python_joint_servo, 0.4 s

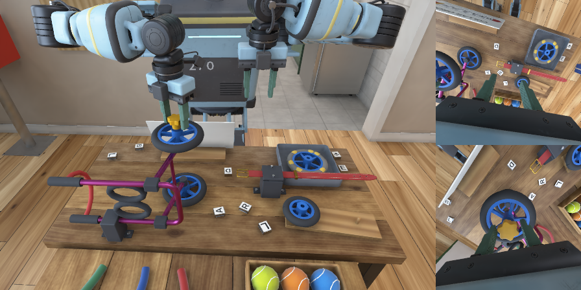R joints 128 28 -94 101 -76 90 -72, 469 -95 1060, 0 1 -100, 58 82 1, 49. L joints 125 33 -80 113 106 -102 81, 409 118 1109, 0 1 -100, 2 100 1, 50. Torso joints 444. Base. Camera 1026 21 1407, -80 -1 -61, -1 100 -1
right.servo_j([2.227, 0.488, -1.641, 1.766, -1.331, 1.569, -1.255])
right.gripper.move(0.049)
left.servo_j([2.176, 0.577, -1.390, 1.965, 1.855, -1.781, 1.416])
left.gripper.move(0.050)
torso.move(0.444)
base.move(0.000, 0.000, 0.000)

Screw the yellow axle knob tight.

right.servo_j([2.185, 0.490, -1.584, 1.768, -1.362, 1.610, -2.122])
left.servo_j([2.180, 0.577, -1.388, 1.965, 1.858, -1.783, 1.417])
torso.move(0.442)
